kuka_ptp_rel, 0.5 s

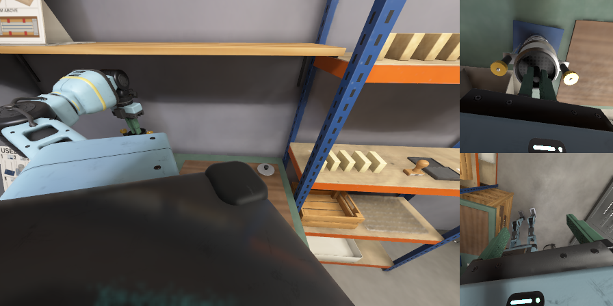R joints 146 43 -101 90 121 -108 49, 431 -259 483, 0 -1 -100, 0 -100 1, 110. L joints 96 131 -80 73 94 -95 -7, -30 797 259, 0 0 -100, 77 -64 0, 13. Torso joints 493. Base. Head 64 38. Camera 84 77 600, 34 71 -62, 90 -44 0

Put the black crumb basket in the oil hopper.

L: PTP_REL {A1 2.67, A2 0.21, A3 -5.40, A4 0.97, A5 -0.61, A6 3.73, A7 0.34}
L: GRIP(29.7)
